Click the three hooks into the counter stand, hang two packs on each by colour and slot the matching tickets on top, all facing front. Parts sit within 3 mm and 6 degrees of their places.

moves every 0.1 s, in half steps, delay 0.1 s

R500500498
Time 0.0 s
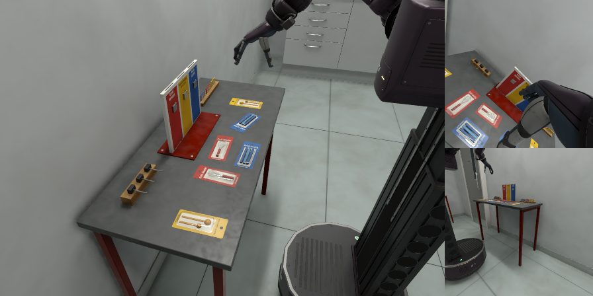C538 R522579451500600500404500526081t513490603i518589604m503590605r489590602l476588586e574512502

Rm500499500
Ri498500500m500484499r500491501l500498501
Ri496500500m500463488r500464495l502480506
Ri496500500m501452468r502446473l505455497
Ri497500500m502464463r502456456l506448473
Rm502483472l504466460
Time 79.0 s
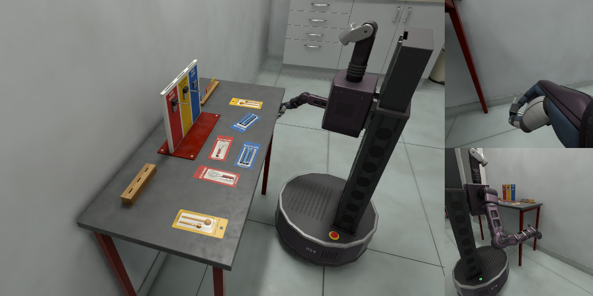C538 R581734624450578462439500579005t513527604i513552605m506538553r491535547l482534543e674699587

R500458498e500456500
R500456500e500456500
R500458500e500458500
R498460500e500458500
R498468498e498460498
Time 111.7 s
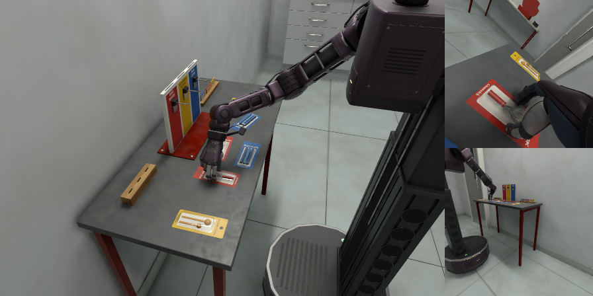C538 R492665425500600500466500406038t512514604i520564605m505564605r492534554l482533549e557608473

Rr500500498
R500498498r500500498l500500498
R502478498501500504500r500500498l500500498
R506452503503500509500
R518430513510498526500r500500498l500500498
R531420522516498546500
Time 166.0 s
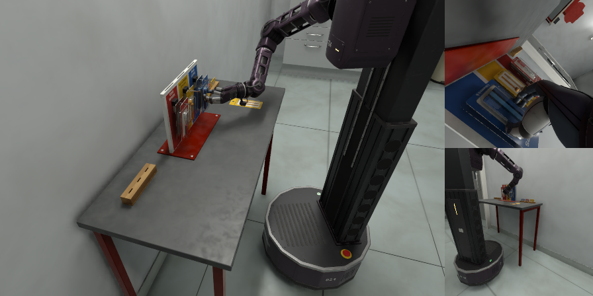C538 R483635508404495529471498404037t513514605i520563605m505563605r491536547l482535542e554593564

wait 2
R502498498
hold
R503502496
R503504494t500510498i499495499m500496499
Rt500503500i500498500m500498500
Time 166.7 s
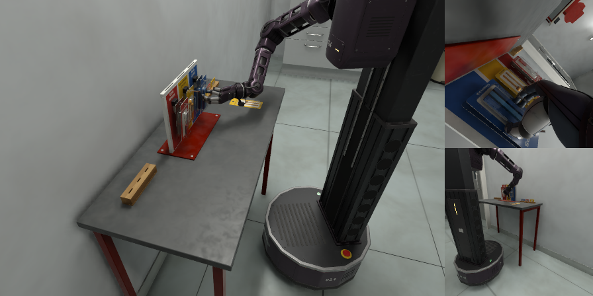C538 R482636508404494528472498404037t513514605i520563605m505563605r491536547l482535542e553593564

Rt500499500i500501500m500501500
R500500498t500497500i500503500m500503500
Rt500497500i500504500m500504500
hold
Rt500499500m500502500r500499502l500499502
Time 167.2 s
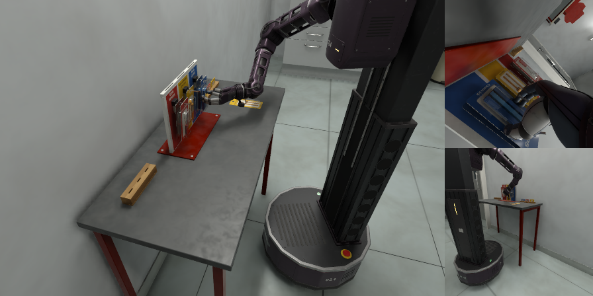C538 R483636508404494528472498404044t513510605i520567605m505567605r491536547l482535542e553593563

Ri500501500r500499503
R505500497t500498500i500503500m500503500r500498506l500498505
R526498492l500500503
R547492488500500498500r500500503l500500502
R561476499495500483500r500500502l501500501e520476534
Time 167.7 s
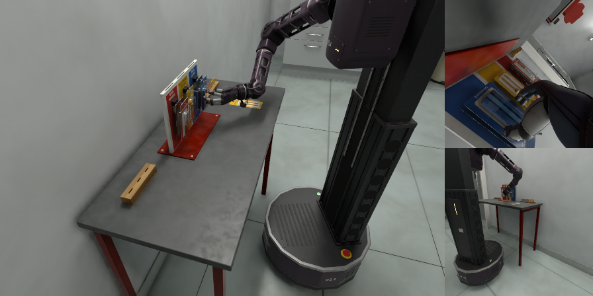C538 R486636507404495528472498404049t513508605i520570605m505570605r491534552l481534547e554593564

R567458514490502466500r500500502l501500501e526448558
R559444531486502451500l500500501e536420573
R547438543484500444500l500500501e545402577
R540446550480500440500r500500501l500500501
R538460549481500438500l500500501
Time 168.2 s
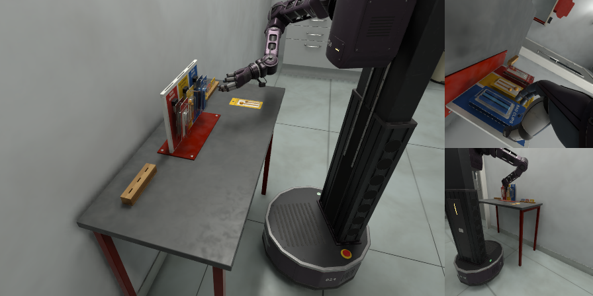C538 R501625514410534528470499404050t513508605i520570605m505570605r492534554l482533548e562579578

R538478549481500438500
R536494549482500440500l500500501
R531506544483500446500
R526512537484502454500
R524518535485502457500
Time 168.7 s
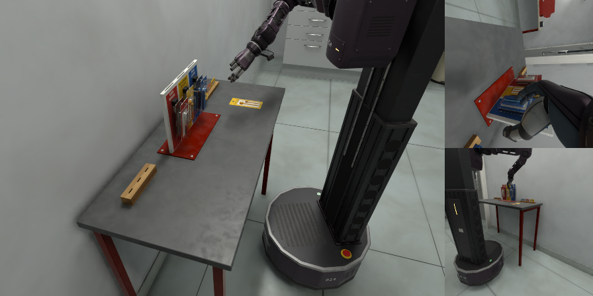C538 R511624527440578518471500404050t513508605i520570605m505570605r492534555l481533549e576559589

R523526532487502457500
R523532532487500459500
R523540532487500459500
R526554535486500455500
R528566535484500451500
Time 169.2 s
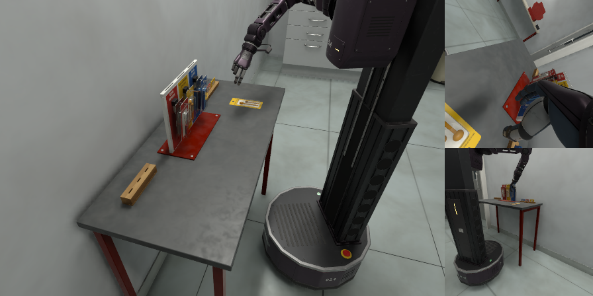C538 R518633537474596508469500405050t513508605i520570605m505570605r492534555l482533550e580556590

R528578537482500450500
R526584537482500450500
R521574530487500459500
R515552521491500472500e461528481
R508528512495500485500
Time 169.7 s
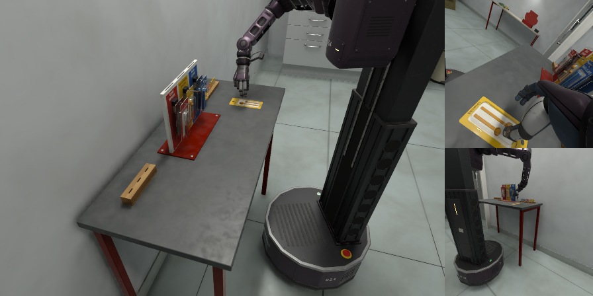C538 R525652545513599496470500405050t513508605i520570605m505570605r492534555l482533550e569563586

hold
hold
R502498498
hold
R502510498
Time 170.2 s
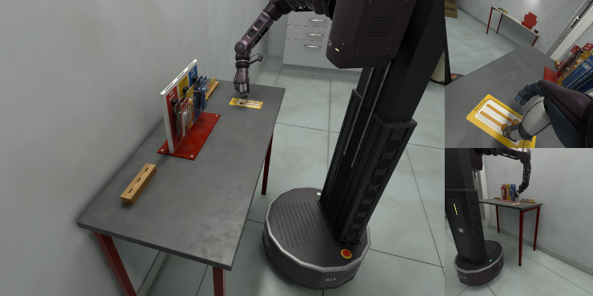C538 R527655547519598493470499405050t513508605i520570605m505570605r492534555l482533550e566565585

R507526497
R507534495
R507530495t500502500i500498500m500498500l501499501
R507526497502500500500t500505500i500495500m500495500
R507522497
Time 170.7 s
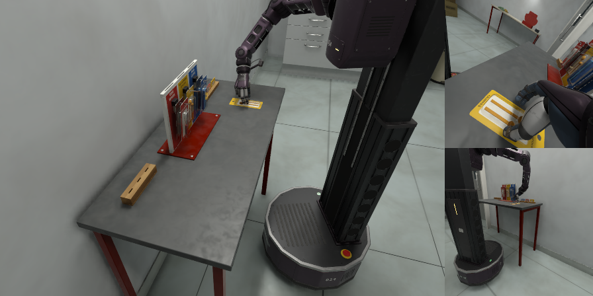C538 R528662547520598493470500405048t513509605i520569605m505569605r492534555l482533550e565569583

R505514497t500504500i500495500m500495500
R503506496t500504500i500495500m500495500
Rt500499500i500495500m500495500
Ri500495500m500495500
Rt500502500i500499500m500499500
Rt500508499i499498499m500499499l500500499
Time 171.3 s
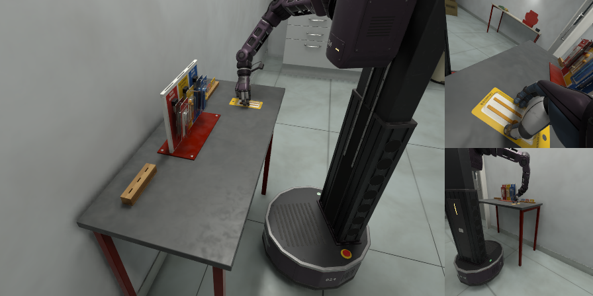C538 R529665546519598494470500405040t513510605i520562606m505563605r492534555l482533550e564571582

Rt500514498i499497499m500497499r500500497l500500498
Rt501515498i499495499m500495499l501500498
Rt501513498l501500498
R499482496i500493499m500494499r500500498l501500498
R497458493502500502500r500500498
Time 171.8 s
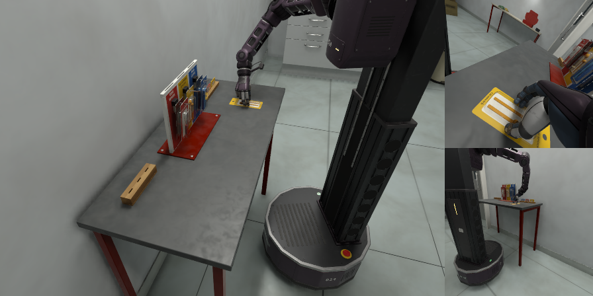C538 R529665546519598494470500405037t513513604i520562605m505563605r492534553l482533549e564571582

R488432478506500513500r500500498l500500498
R477414457510500526500
R470406442512500537500r500500498l500500498
R465406433513500541500
R464418431515500543500
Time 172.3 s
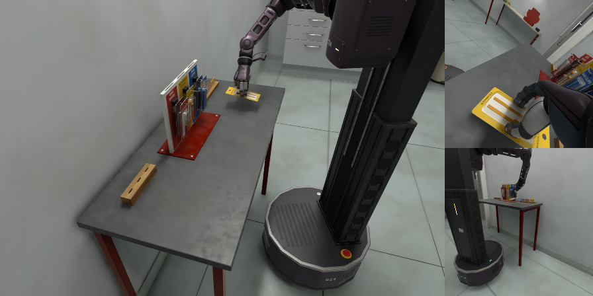C538 R524647539502600500470501405037t513513604i520562605m506563605r492534550l482533546e571561587

R465432433513500541500r500501498l500501499
R467444435511500539500
R463454433513500543500e481522491
R458464428516500548500e470542485
R454470425517500552500r500501499l500501499e456552474
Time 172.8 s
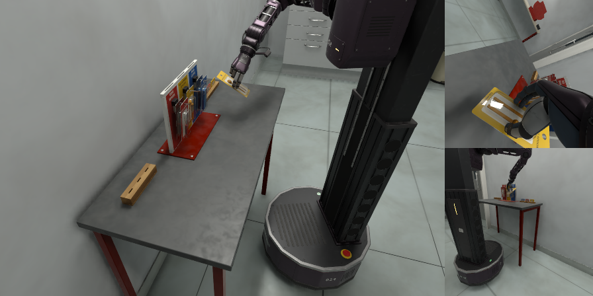C538 R513629522465593512470501405037t513513604i520562605m506563605r492535548l482534544e569559587

R446478415518500558500e441570457
R441494408520500560500e432586439
R440516402519500564500e433600421
R442536406519500564500
R447556411520500560500
